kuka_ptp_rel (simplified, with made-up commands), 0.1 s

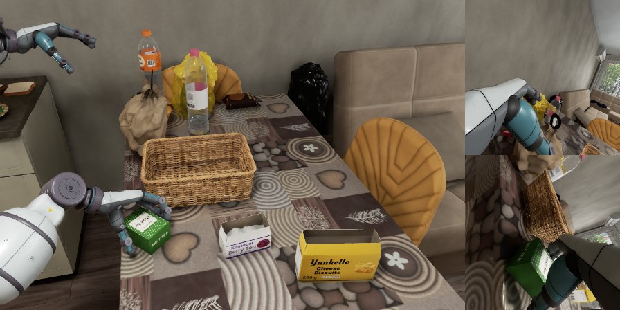R joints 73 44 -51 109 20 -64 10, 814 -212 44, 39 -38 -84, 80 59 10, 111, tips 21 -8 153, 30 123 155, 6 123 154. L joints 92 57 -48 136 17 -96 121, 727 234 408, 77 -29 -57, -52 -80 -29, 119, tips 21 13 152, 30 -130 154, 6 -130 154. Torso joints 385. Camera 787 -938 761, 29 78 -56, 94 -35 0

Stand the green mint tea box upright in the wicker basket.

R: PTP_REL {A1 -0.07, A2 -0.27, A3 -0.08, A4 0.08, A5 -0.30, A6 -0.24, A7 0.14}
R: GRIP(108.0)
R: SET_thumb({thumb_x 0.2, thumb_y 2.0, thumb_z 0.0})
R: SET_index({index_x 0.0, index_y -1.8, index_z 0.0})
R: SET_middle({middle_x 0.0, middle_y -1.8, middle_z 0.0})
L: PTP_REL {A1 -0.02, A2 0.02, A3 0.01, A4 -0.02, A5 0.01, A6 0.05, A7 0.01}
